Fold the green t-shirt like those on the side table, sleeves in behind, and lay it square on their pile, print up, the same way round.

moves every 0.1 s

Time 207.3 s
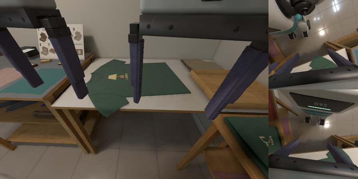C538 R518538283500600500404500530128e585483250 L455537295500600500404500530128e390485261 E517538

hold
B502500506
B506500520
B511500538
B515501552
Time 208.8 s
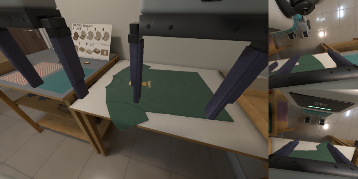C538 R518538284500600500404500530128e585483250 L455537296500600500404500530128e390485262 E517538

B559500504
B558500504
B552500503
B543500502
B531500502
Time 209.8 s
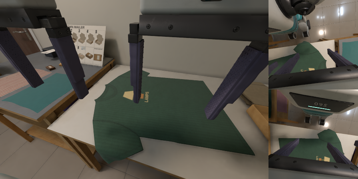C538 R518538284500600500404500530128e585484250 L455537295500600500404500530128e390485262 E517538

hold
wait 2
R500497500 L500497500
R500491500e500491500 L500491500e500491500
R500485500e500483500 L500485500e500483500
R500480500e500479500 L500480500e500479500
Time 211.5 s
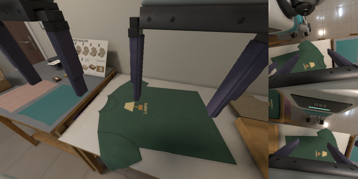C538 R519537283500600500404500530128e584483250 L455535295500600500404500530128e390484261 E517538

R500480500e500479500 L500480500e500480500
R500481500e500480500 L500481500e500480500
R500484500e501481501 L500485500e499481501
R500491500e501486501 L500491500e498486501
R500497500 L500496500
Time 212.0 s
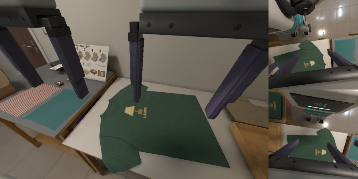C538 R518538284500600500404500530128e585484250 L455537295500600500404500530128e390485262 E517538

hold
hold
hold
hold
E498502
E489511
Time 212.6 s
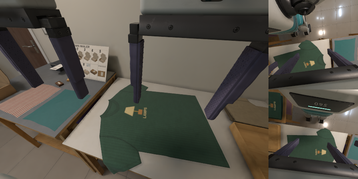C538 R518538283500600500404500529128e585483250 L455537295500600500404500529128e390485261 E517538

E481521
E480521
hold
hold
hold
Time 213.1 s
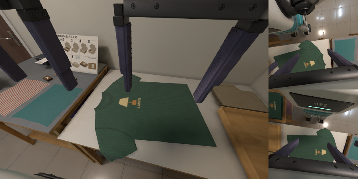C543 R514537286500600500402500522128e583482258 L450535292500600500402500522128e388483253 E512543

hold
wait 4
L498500502500498500500
L495501504501496499500
L492501506501493498500
L489501508501490497500e492507494
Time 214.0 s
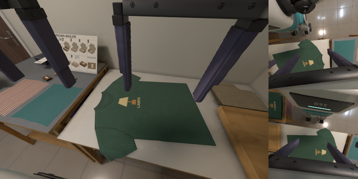C543 R514536286500600500402500522128e583482258 L448535294501600501401501516128e386484253 E512543

L486501510502488497500e490508491
L483503511502486496500e488511491
L480505512501483495500e486514491
L478506513501481495500e485516491
L476509514501480494500e484518491
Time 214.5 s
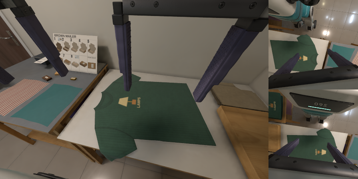C543 R514536286500600500402500522128e583482258 L438537300509599505401510486128e379491248 E512543

L475512514500479494500e483522492
L475515514499478493500e484524493
L476519515498477493500e484526494
L477523515497477493500e485529497
L480527514496478492500e486531499
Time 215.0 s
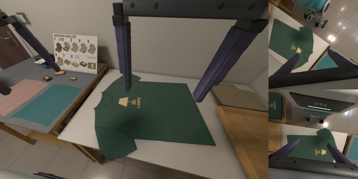C543 R514537286500600500402500522128e583482258 L425547308521597508418522447128e370506245 E512543

L484530513495479492500e488532502
L489533513494480493500e490533506
L494536513493480494500e493533511
L499538513492482495500e495532513
L505539513491484496500e497531517
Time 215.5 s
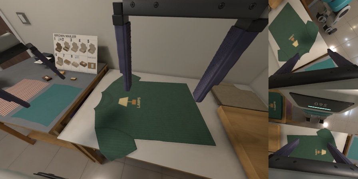C543 R514536286500600500402500522128e583482258 L420565316532595506448523418128e364524249 E512543

L510539512491485497500e499531521
L515538512491487498500e502528522
L519537511492489500500e505525525
Re500500500 L521536510492490502500e507521526
L523532509493491503500e509517527
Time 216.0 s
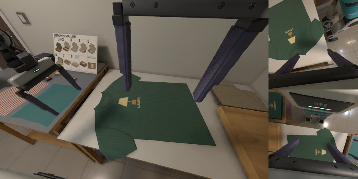C543 R514536286500600500402500522128e583482258 L427585321534594499468510406128e366539261 E512543

R500500500 L525530510495492505500e511513529
L524529508495494506500e513508529
L522524507497495506500e513507525
L519522506498495507500e514502525
L517520505499495508500e514500523
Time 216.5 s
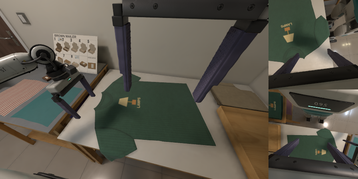C543 R514537286500600500402500522128e582482258 L440600326525597494481499402128e374544277 E512543

L514515507500496508500e514497522
L512514506501497508500e513496519
L509512507502497508500e513497517
L507510506502498507500e513494516
L505508505502498506500e511493513
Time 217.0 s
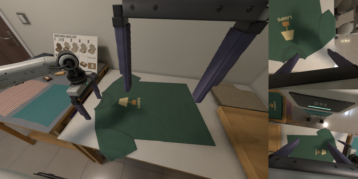C543 R514537286500600500402500522128e583482258 L447609330508600496488497401128e381542288 E512543

L503506505502498505500e507494509
L502504504502498504500e506495507
L502503503502499504500e505495506
L501502502
L501501502501500501500
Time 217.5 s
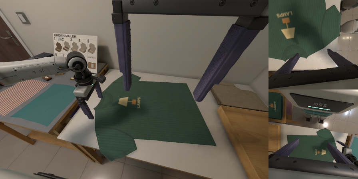C543 R514536286500600500402500522128e582481258 L448610332501600500491500400128e385539291 E512543

L500500501
hold
hold
R501501500
R505506502500503500500 L500501500
R510511504500505500495 L500503500500500500495
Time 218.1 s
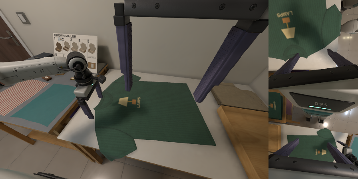C543 R514537286500600500402500522128e583482258 L448611332500600500491500400128e385539292 E512543

R514515506500507500500 L500504500
R516518507500508500491 L500504500500499500491
R518521508500509500500 L500504500
R519522508500510500487 L500505500500500500496
R522524509500511500500e517507497 L500505500
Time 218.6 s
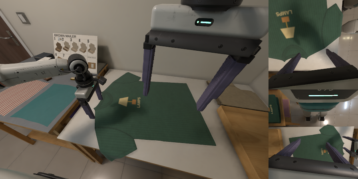C543 R523546289500600500407500537115e592486258 L448613332500600500492500400115e385540292 E512543

R523526509500511500495e518507496 L500505500500500500495
R525528510500512500500e518510496 L500505500
R526529511500513500495 L500506500500500500495
R527530511500514500500 L500507500
R528531511500514500494 L500507499500500501494
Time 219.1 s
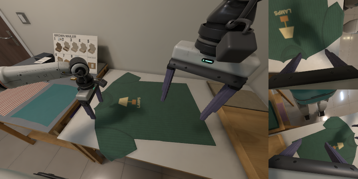C543 R536562295500600500418500557105e602493256 L448616332500600500492500400105e385541292 E512543

R529532512500514499500 L500506499
R530533512500515499495 L500506500500500500495
R530533512501515500500e515513495 L500507501
R530533512501515500494 L500507500500500500494
R530533512500515500500 L500507499
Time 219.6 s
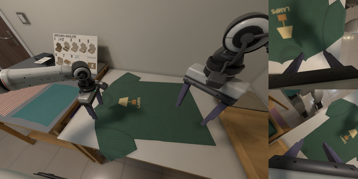C543 R554582302500600500440500580088e611501254 L448620332500600500492500400088e386542292 E512543

R530534513500515500495 L500507500500500500495
R530534513500515499500 L500507500
R529533512501514499495 L500507500500500500495
R529532512501514500500e507513499 L500506500
R528531512500514500495e506514500 L500506500500500500495
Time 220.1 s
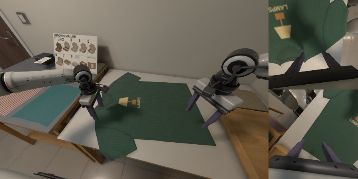C543 R571601309500600500464500593078e616511253 L448624332500600500492500400078e386543292 E512543

R527530511500514500500e509522500 L500507500
R527530511501513499496e509524500 L500507500500500500496
R526528510501512499500 L500505500
R524526510500512500496 L500505500500500500496
R522525509500512500500 L500505500
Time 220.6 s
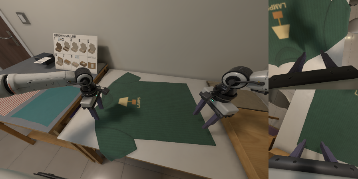C543 R584615314500600500486500599065e620521254 L448627332500600500492500400065e386545293 E512543

R520523508501510500497e504520501 L500505500500500500497
R518521508501509500500e504519500 L500504500
R517519507500508500500 L500504500
R514516506500507499500 L500504500
R511513505501506499500 L500503500
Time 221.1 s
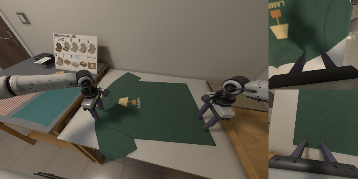C543 R595628318500600499506501600062e621530255 L448630332500600500492500400062e387546293 E512543

R507507503501503500500
R503502501500501500497 L500500500500500500497
R500500500500500500497
R499500500500500500497
R500500500500500500497
